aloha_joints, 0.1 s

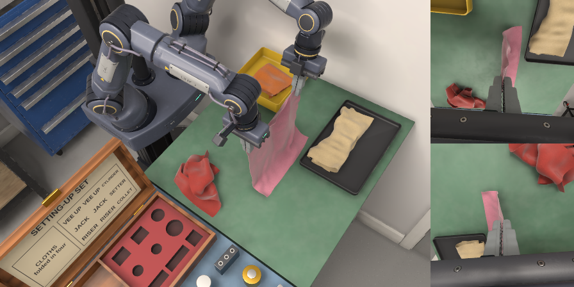R joints -39 41 -38 71 6 77 96, 538 -112 225, 0 5 -100, -100 0 0, 2. L joints -25 35 -23 73 8 74 94, 539 123 225, 1 -26 -97, 100 0 1, 2. Torso joints 525. Camera 889 -548 1091, -41 38 -83, 78 62 -10
[-0.441, 0.605, -0.403, 1.279, 0.141, 1.300, 1.638, 0.02, -0.678, 0.710, -0.660, 1.235, 0.112, 1.350, 1.682, 0.02, 0.525]

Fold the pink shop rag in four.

[-0.456, 0.566, -0.408, 1.401, 0.132, 1.218, 1.634, 0.00, -0.710, 0.674, -0.667, 1.359, 0.100, 1.267, 1.691, 0.00, 0.525]
